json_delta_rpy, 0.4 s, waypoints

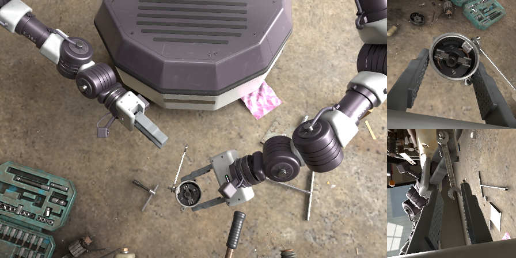R 411 -50 190, 63 77 -13, 2 -18 -98, 26. L 521 15 172, 28 -79 -54, -91 -40 11, 59. Camera 609 26 943, -30 -1 -95, -5 100 0

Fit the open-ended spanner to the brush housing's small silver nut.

{"right": {"position": {"x": 25.9, "y": 31.6, "z": -4.6}}, "left": {"position": {"x": 0.3, "y": -0.1, "z": 0.1}, "rotation": {"roll": 0.3, "pitch": -0.1, "yaw": 0.0}, "grip": 0.47}}
